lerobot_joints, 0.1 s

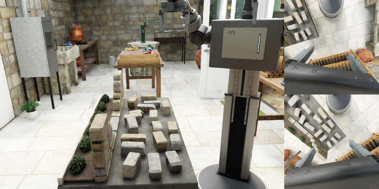R joints 155 23 -133 97 -77 56 147, 468 -264 638, 0 0 -100, 0 100 0, 110. L joints 146 -6 -144 61 -84 75 130, 544 140 672, 0 0 -100, 0 100 0, 110. Torso joints 813. Base. Camera 1525 164 702, -82 -47 -32, -49 87 -3
{"right_j1.pos": 155.3, "right_j2.pos": 22.7, "right_j3.pos": -133.4, "right_j4.pos": 96.7, "right_j5.pos": -76.6, "right_j6.pos": 55.9, "right_j7.pos": 147.0, "right_grip.pos": 100, "left_j1.pos": 146.4, "left_j2.pos": -5.8, "left_j3.pos": -144.4, "left_j4.pos": 60.6, "left_j5.pos": -83.8, "left_j6.pos": 75.2, "left_j7.pos": 129.7, "left_grip.pos": 100, "t1.pos": 812.8, "forward.pos": 0.0, "left.pos": 0.0, "turn_left.pos": 0.0}

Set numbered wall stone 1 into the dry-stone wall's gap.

{"right_j1.pos": 155.3, "right_j2.pos": 22.8, "right_j3.pos": -133.5, "right_j4.pos": 96.7, "right_j5.pos": -76.7, "right_j6.pos": 56.0, "right_j7.pos": 146.8, "right_grip.pos": 100, "left_j1.pos": 146.4, "left_j2.pos": -6.1, "left_j3.pos": -144.7, "left_j4.pos": 60.4, "left_j5.pos": -83.6, "left_j6.pos": 75.6, "left_j7.pos": 129.6, "left_grip.pos": 100, "t1.pos": 812.8, "forward.pos": 62.3, "left.pos": -1.4, "turn_left.pos": -2.8}
